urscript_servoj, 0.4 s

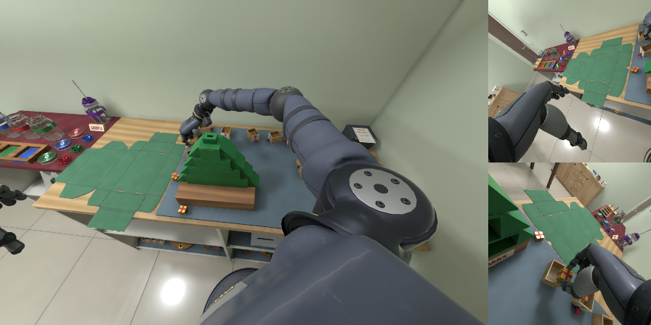R joints 83 39 -98 57 123 -51 -56, 666 -241 104, 0 0 -100, 49 87 0, 11, tips 15 28 124, 15 65 125, 7 44 65, -10 41 59, -22 41 53. L joints 112 56 -90 130 76 -86 74, 460 181 332, 0 0 -100, -100 0 0, 96, tips 15 12 123, 21 -106 124, 4 -106 125, -13 -107 122, -28 -104 102. Torso joints 750. Base. Head -42 50. Camera 108 -51 618, 48 -43 -76, -67 -74 0
servoj([1.4424, 0.6791, -1.7164, 1.0003, 2.1515, -0.8958, -0.9860]) # right
rq_move(224) # right
set_thumb([0.015, 0.028, 0.124]) # right
set_index([0.015, 0.065, 0.125]) # right
set_middle([0.007, 0.044, 0.065]) # right
set_ring([-0.010, 0.041, 0.059]) # right
set_little([-0.022, 0.041, 0.053]) # right
servoj([1.9608, 0.9747, -1.5745, 2.2614, 1.3231, -1.4977, 1.2973]) # left
rq_move(0) # left
set_thumb([0.015, 0.012, 0.123]) # left
set_index([0.021, -0.106, 0.124]) # left
set_middle([0.004, -0.106, 0.125]) # left
set_ring([-0.013, -0.107, 0.122]) # left
set_little([-0.028, -0.104, 0.102]) # left
set_torso([0.750])
set_base([0.000, 0.000, 0.0000])
set_head([-0.7303, 0.8712])

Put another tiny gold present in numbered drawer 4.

servoj([1.4176, 0.6277, -1.6926, 0.9477, 2.1651, -0.9360, -1.0659]) # right
rq_move(255) # right
set_thumb([0.016, 0.034, 0.122]) # right
set_index([0.016, 0.059, 0.124]) # right
set_ring([-0.010, 0.041, 0.058]) # right
set_little([-0.021, 0.041, 0.053]) # right
servoj([1.9610, 0.9756, -1.5741, 2.2608, 1.3239, -1.4971, 1.2959]) # left
set_base([0.000, 0.000, 0.0001])
